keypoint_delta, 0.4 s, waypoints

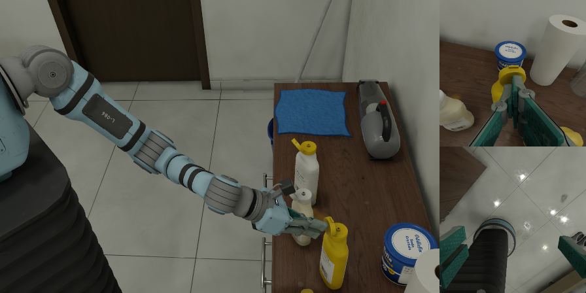R -378 690 64, 0 100 0, -77 0 -64, 120. L 140 796 574, 82 58 4, 11 -10 -99, 0. Camera 1017, -6 69 73, 100 8 0

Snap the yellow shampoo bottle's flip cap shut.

R500500500 L524480506
